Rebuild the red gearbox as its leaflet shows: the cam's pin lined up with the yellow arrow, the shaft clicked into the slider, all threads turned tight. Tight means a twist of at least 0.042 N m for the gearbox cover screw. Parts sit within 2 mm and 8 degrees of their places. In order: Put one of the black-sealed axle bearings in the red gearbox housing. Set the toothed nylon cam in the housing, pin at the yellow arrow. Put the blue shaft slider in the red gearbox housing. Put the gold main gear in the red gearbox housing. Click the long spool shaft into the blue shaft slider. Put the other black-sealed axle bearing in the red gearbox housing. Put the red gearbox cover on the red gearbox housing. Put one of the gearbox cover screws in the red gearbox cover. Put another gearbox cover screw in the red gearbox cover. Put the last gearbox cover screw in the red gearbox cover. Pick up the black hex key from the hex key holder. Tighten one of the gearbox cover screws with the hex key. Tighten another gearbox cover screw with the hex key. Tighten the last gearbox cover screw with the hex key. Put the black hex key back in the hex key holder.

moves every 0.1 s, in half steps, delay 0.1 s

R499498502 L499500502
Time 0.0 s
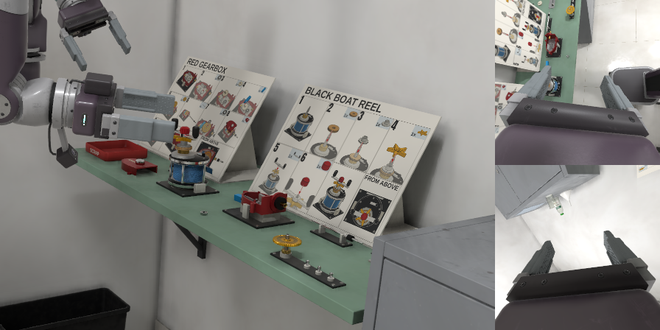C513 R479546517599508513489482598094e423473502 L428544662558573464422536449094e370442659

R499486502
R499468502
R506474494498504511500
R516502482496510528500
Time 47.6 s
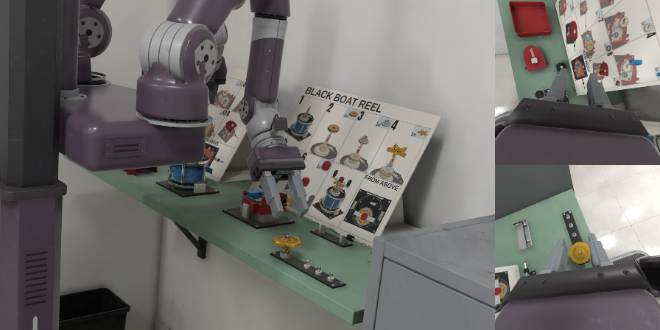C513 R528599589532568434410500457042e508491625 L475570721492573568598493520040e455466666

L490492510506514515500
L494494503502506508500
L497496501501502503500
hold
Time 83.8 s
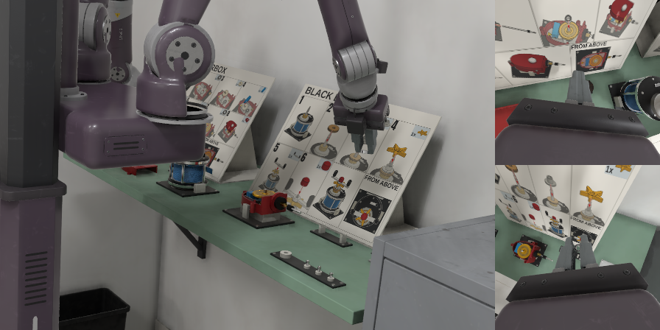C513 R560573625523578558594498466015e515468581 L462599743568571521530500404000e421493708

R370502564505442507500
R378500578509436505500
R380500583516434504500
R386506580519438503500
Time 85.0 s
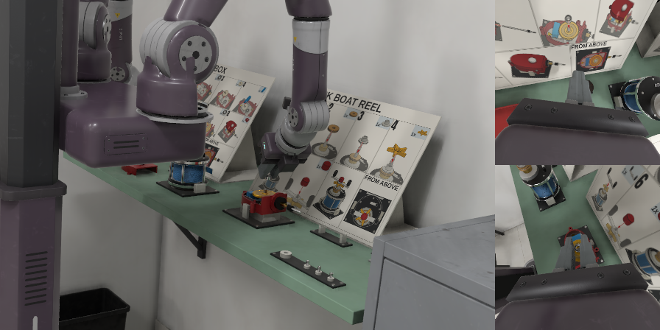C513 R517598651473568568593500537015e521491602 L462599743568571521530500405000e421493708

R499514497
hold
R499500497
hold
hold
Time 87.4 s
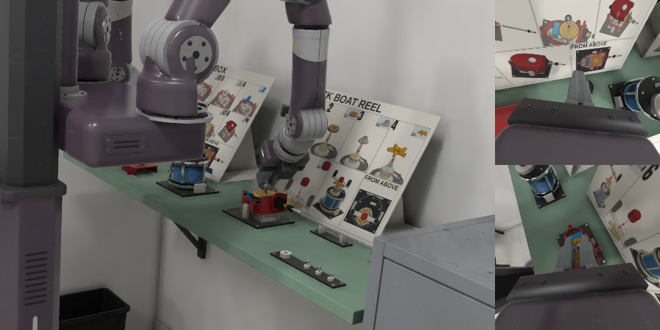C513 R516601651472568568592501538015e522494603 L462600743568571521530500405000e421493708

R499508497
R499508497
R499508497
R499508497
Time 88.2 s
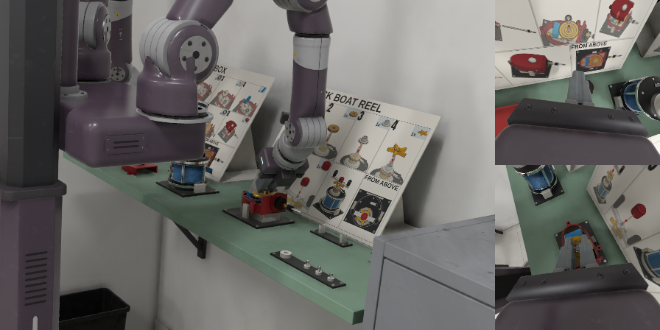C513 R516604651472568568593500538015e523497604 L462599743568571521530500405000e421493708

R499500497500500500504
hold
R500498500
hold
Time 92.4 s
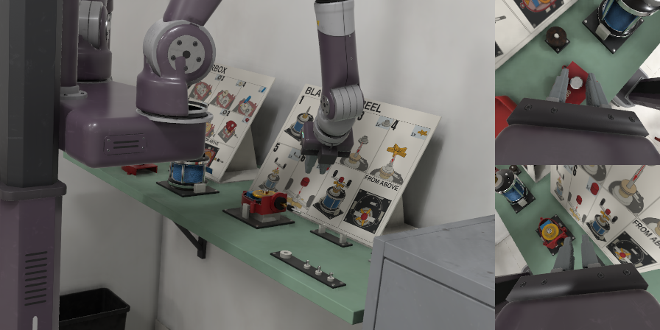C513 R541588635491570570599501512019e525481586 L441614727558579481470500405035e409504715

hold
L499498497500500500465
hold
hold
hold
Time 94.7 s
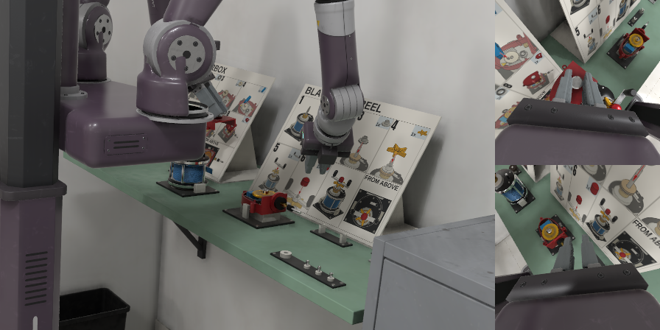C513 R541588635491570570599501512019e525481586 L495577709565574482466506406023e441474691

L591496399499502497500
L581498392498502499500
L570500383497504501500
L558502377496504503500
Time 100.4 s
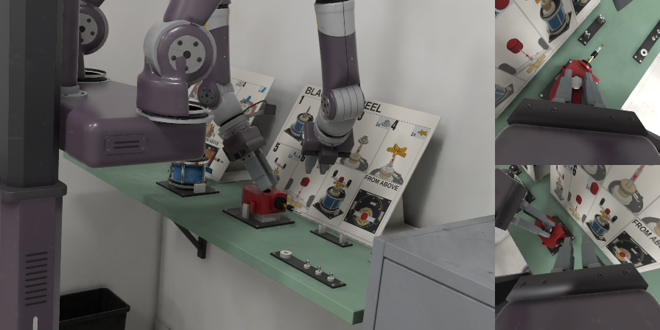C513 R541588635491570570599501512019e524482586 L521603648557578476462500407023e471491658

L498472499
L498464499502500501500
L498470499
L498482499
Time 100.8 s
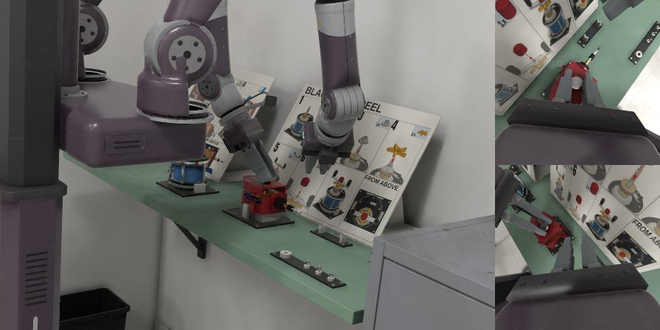C513 R541588635491570570599501512019e524482586 L520597648557579477462500407023e468485657

L497494501
hold
hold
hold
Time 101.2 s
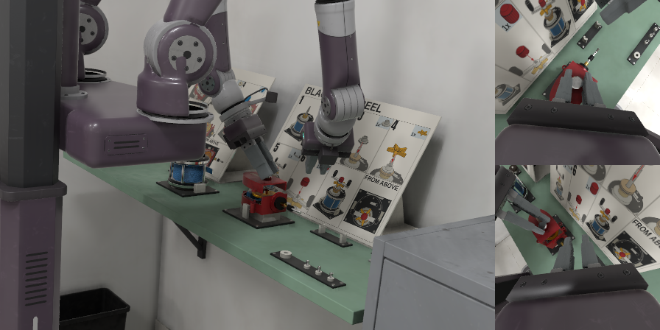C513 R541588635491570570599501512019e524482586 L520596648557579477462500407023e468485657

hold
L497500501498500499500
L499504502496500498500
L498506504
L497508501
L497508501
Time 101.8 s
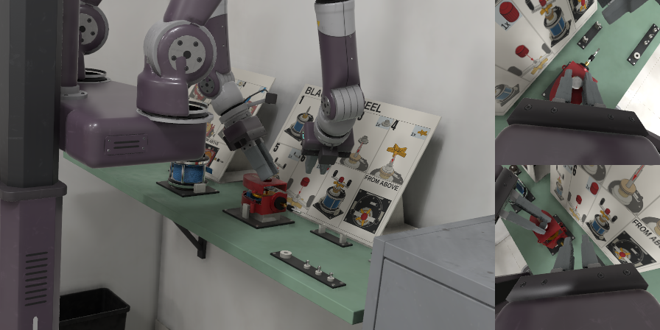C513 R541588635491570570599501512019e524482586 L521597649558578476462499407023e469486658

L498508499501502498500
L498508499
L498508499
L498508499
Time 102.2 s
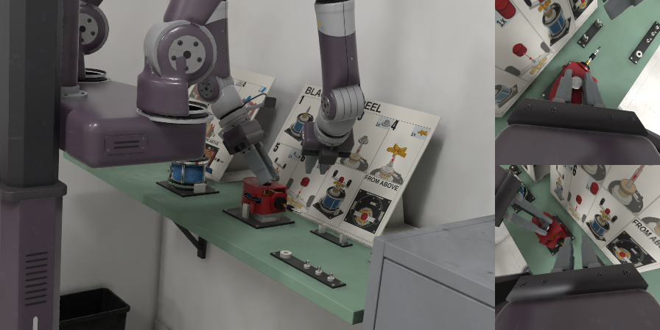C513 R541588635491570570599501512019e524482586 L521600649558578475461500408023e470488658

L498508499
L498508499
L498508499
L497508501
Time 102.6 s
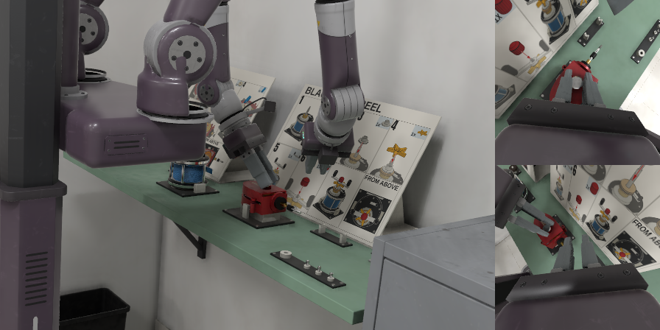C513 R541588635491570570599501512019e524482586 L521602648558578475461500408023e471490658

L497508501
L498506499
hold
hold
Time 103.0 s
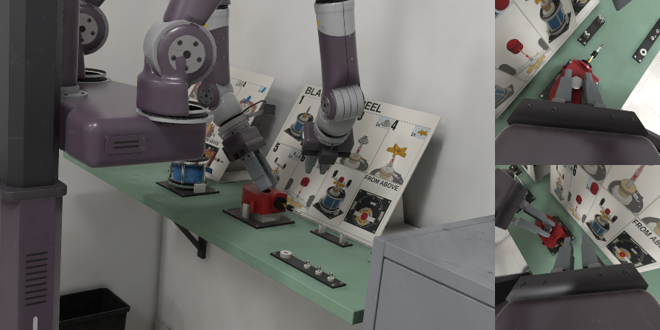C513 R541588635491570570599501512019e524482586 L521603649558578475461500408023e471491659

L497502501499500502510
L497500501499500502505
hold
hold
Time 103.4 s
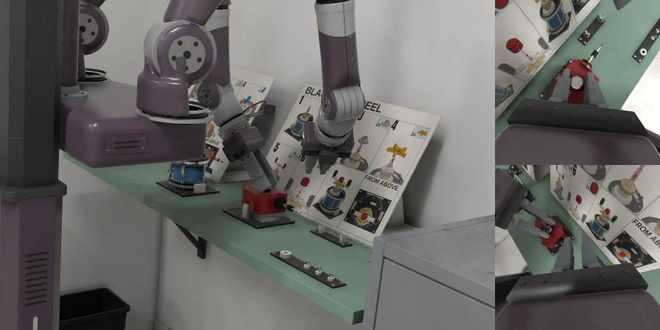C513 R541588635491570570599501512019e524482586 L521603649557578475461499408028e471491659

hold
hold
R488506489496490495504 L496478503
R475516475490476493500 L493456508501498498500
R463524459484462487500 L481444531501494498500
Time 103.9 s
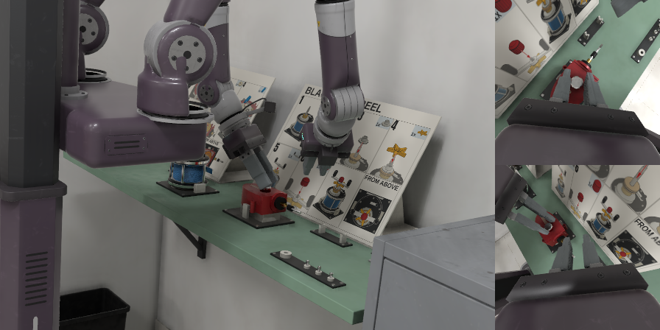C513 R540589633489572568598499517023e524482586 L520600649558578475461499408028e471490659

R456528447481452485500 L467446557499488497500
R450532432478438481500 L453446586499484497500
R451536419477428476500 L444448604500482496500
R457536411478422474500 L440448611500480496500
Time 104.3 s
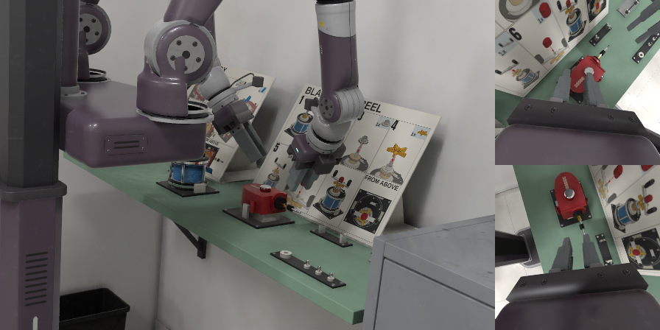C513 R530596618474584548580491559023e525481584 L511588665562576482471500404028e458477667

R467532409481420476500 L442448612498478495500
R478526411483418477500 L444450608498480495500
R486524413485416478500 L445454602501482494500
R496520418486414479500 L451460591500484496500
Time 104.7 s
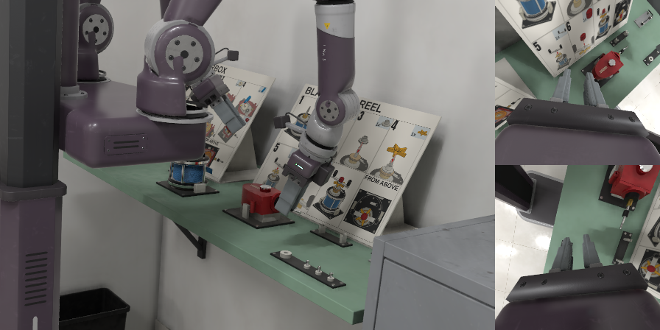C513 R525602600469593522532488594023e526482582 L498577688568573490485501401028e444470676

R502518424491412479500 L457464579500486496500
R508514434493414480500 L465470565500488496500
R515510442496418482500 L472476551499490497500
R521508457499428481500 L480482537499492497500
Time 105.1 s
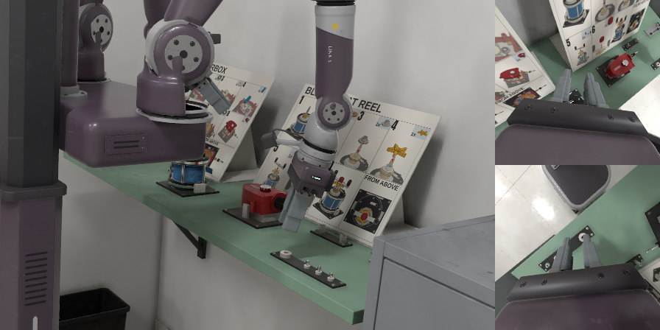C513 R527605587475597503478491597023e527482581 L491571700570571495493500400028e437467679

R528508470500440479500 L487488525
R537508486502456476500 L492494511
R544506494505470473500
R538504498503482477500
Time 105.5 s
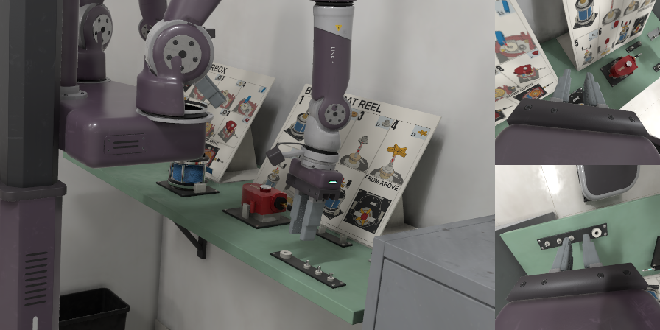C513 R535608582492600499440496580023e526482579 L489570705571570497495500400028e434466681

R523500499502490483500
R512500499
R505498498500498496500
hold
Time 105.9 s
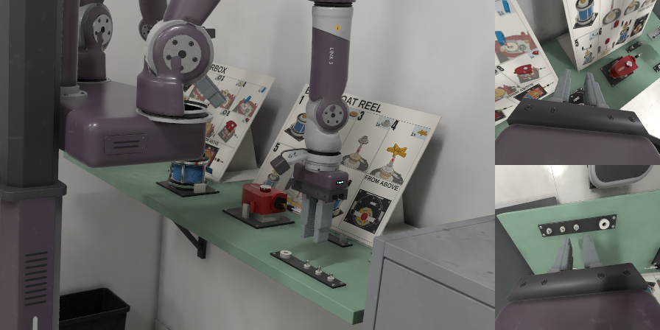C513 R538608582500600500436500576023e526482579 L489570705571570497495500400028e434466681

R500498500
L498498499
hold
hold
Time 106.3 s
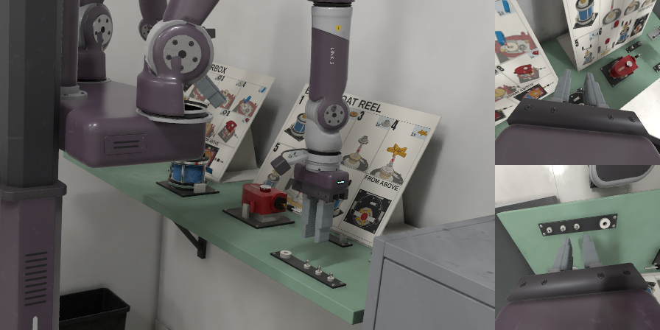C513 R539608582500600500435500576023e526482579 L489570705571570497495500400028e435466681

hold
hold
hold
R496498500
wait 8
R499512497502500501495
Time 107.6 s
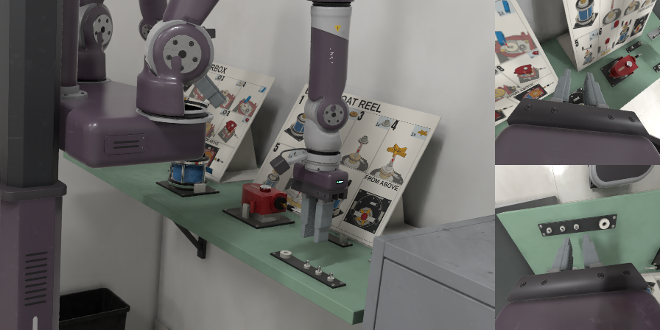C513 R538608582500600499435500576023e525482579 L489570705571570497495500400028e435466681

R499524497e513524498 Le502500501
R499532497e506532497 Le504500502
R497534496
R496530498
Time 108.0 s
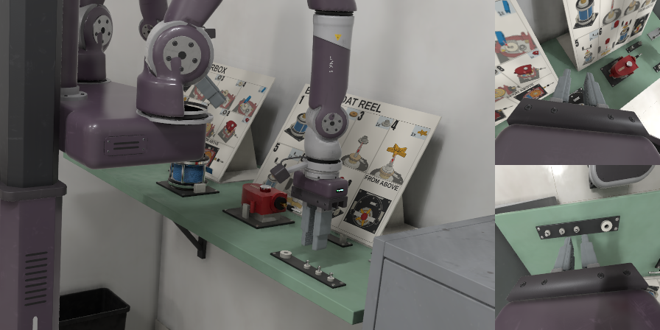C513 R538614582499600500435500576018e528488579 L489570705571570497495500400028e435466681

R498524499
R498516499
R498510499
hold
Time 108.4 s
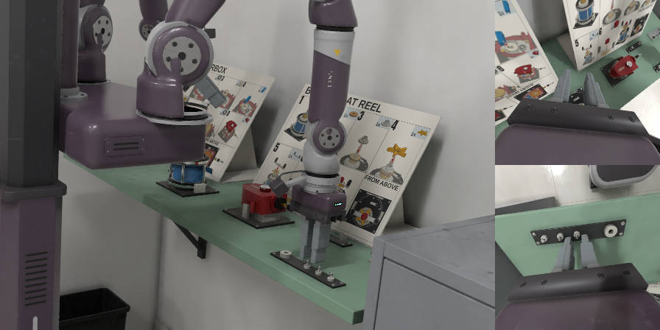C513 R538619581499600500435500576018e529492579 L489570705571570497495500400028e435466681

R498500499
hold
R498498499501500498482
R498498499
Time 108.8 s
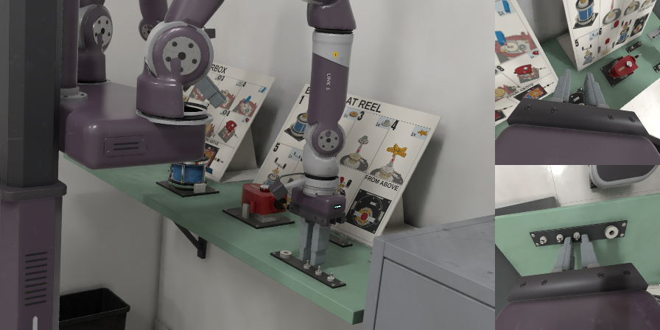C513 R538619581500600500435500576018e528492579 L489570705571570497495500400028e435466681

hold
hold
hold
hold
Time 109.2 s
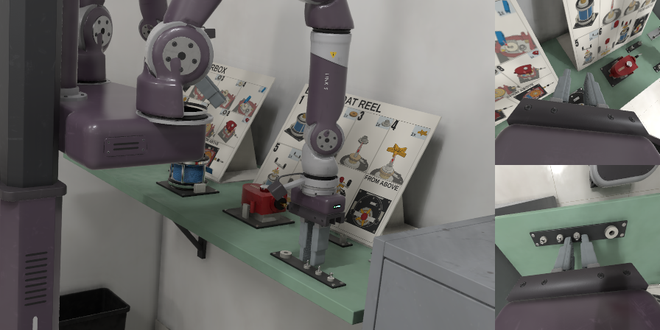C513 R538619581500600500436500576005e527492579 L489570705571570497495500400028e435466681

hold
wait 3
R499482502e502482501
R498464508e501466507 Le502496505
R494458536
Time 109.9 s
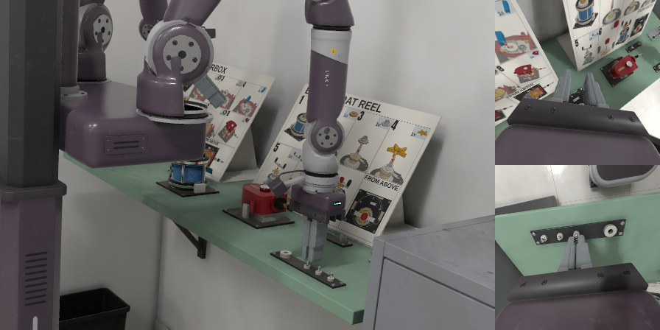C513 R538615582501600500436500576005e527489580 L489569705571570497495500400028e435466682

R491462568
R487464600501502503500
R488464623
R487464634502504501500
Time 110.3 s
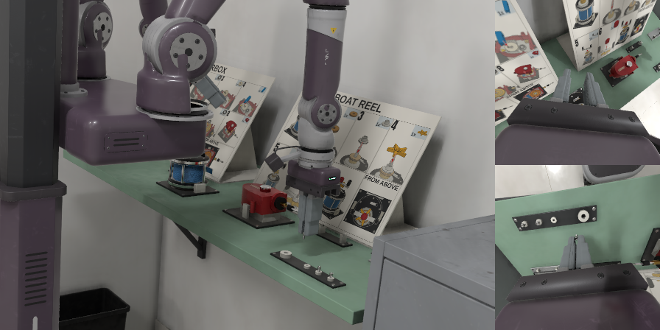C513 R536608601500600500436500577005e524482595 L489570705571570497495500400028e435466682

R486464636
R484466635
R485466633504502502500
R485468628504504502500
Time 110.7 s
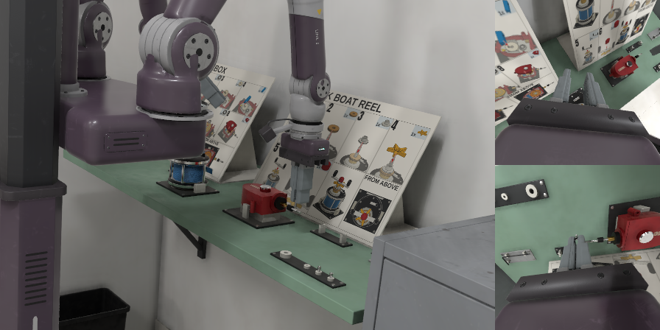C513 R533602625501600500437501578005e516479606 L489570705571570497495500400028e435466681

R484472621
R486480606502502501500
R488492589502502501500
R493516560
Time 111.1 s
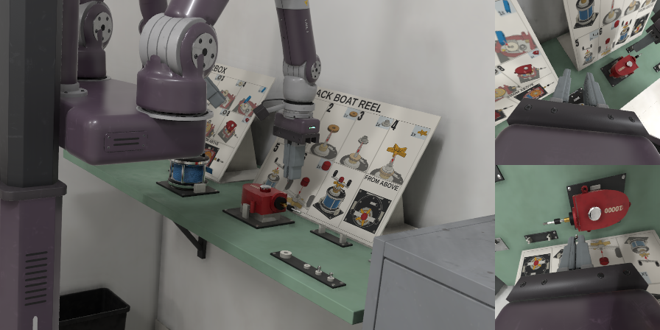C513 R530597648500600500439500579005e509480617 L489570705571570497495500400028e435466681

R497536530
R499536511
R499524502
R498512499
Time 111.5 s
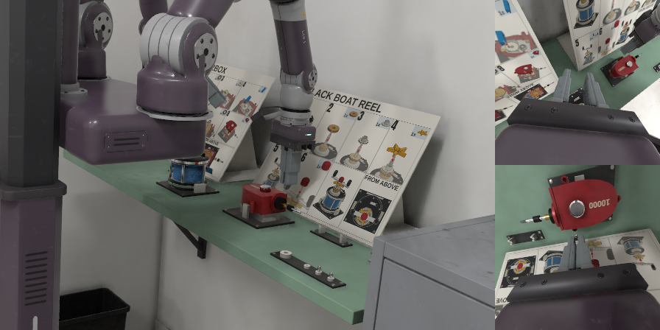C513 R529604655500600500439500580005e509487623 L489570705571570497495500400028e435466681

hold
hold
R499500497
hold
hold
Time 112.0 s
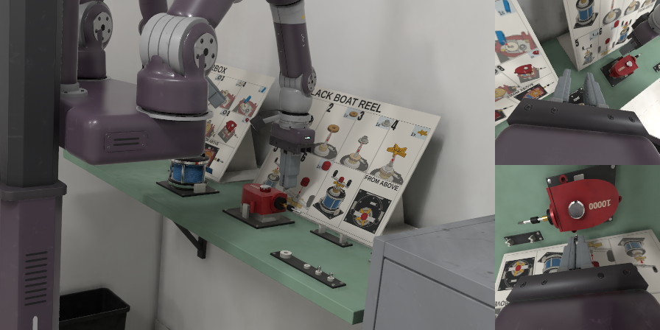C513 R529605655500600500439500580005e509488623 L489570705571570497495500400028e435466682

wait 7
R498498495
R498498492504500497500
R497498489
R496500491
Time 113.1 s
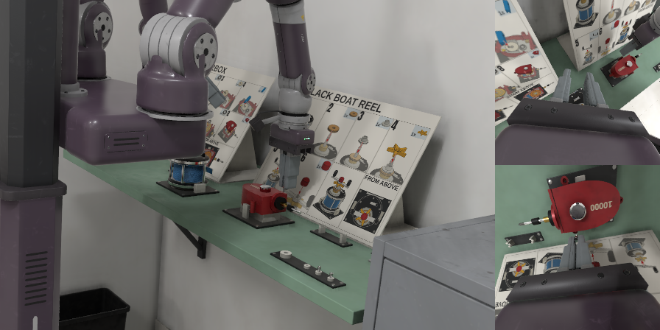C513 R529605654501600502439499580005e509487623 L489570705571570497495500400028e435466682

R498504495501502498500
R499508497
R499508497
R499508497
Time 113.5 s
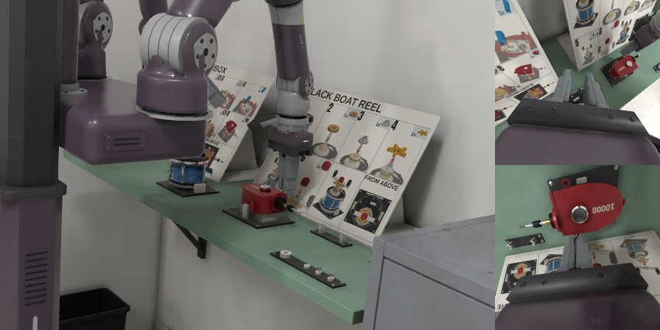C513 R529606653502600502440499580005e509488623 L489570705571570497495500400028e435466682

R499508497
R499508497
R499508497
R498508499
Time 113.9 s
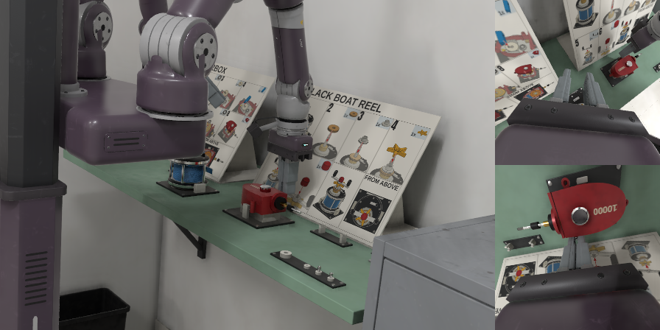C513 R529608653502600502440499580005e510489624 L489570705571570497495500400028e435466682

R498508499
hold
R499498497
hold
